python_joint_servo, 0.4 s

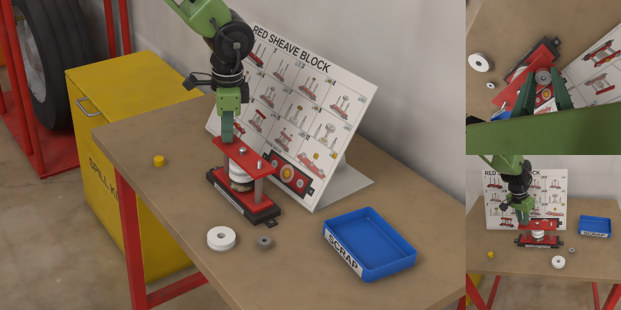R joints 0 44 96 0 41 -165, 903 -6 124, 0 0 -100, 27 96 0, 27. Torso joints 687. Base. Camera 521 -1070 857, 29 77 -57, 94 -34 1
arm.servo_j([0.007, 0.761, 1.675, 0.004, 0.708, -2.877])
arm.gripper.move(0.027)
torso.move(0.687)
base.move(0.000, 0.000, 0.000)

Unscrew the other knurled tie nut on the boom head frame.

arm.servo_j([0.008, 0.760, 1.675, 0.005, 0.708, -2.848])
arm.gripper.move(0.037)
